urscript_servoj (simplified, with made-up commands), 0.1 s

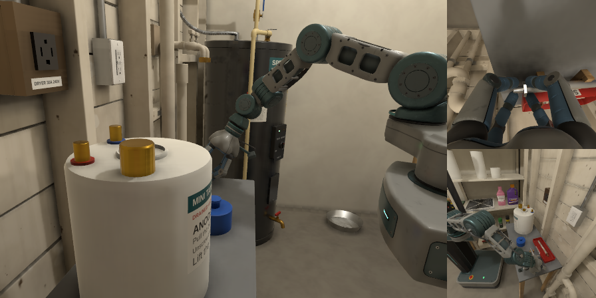R joints 70 -45 66 74 -28 20 -75, 660 -247 33, 43 28 -86, 33 84 44, 26, tips 0 -20 158, 23 0 158, 0 25 157, -22 0 158. Torso joints 583. Camera 262 591 399, 36 -89 -29, -92 -38 4
servoj([1.2286, -0.7905, 1.1568, 1.2864, -0.4831, 0.3508, -1.3155])
rq_move(214)
set_thumb([0.000, -0.020, 0.158])
set_index([0.023, 0.000, 0.158])
set_middle([0.000, 0.025, 0.157])
set_ring([-0.022, 0.000, 0.158])
set_torso([0.583])

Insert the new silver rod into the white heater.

servoj([1.2283, -0.7902, 1.1576, 1.2857, -0.4829, 0.3511, -1.3158])
rq_move(255)
set_thumb([0.000, 0.002, 0.143])
set_index([-0.013, 0.000, 0.133])
set_middle([0.000, -0.011, 0.133])
set_ring([0.012, 0.000, 0.133])
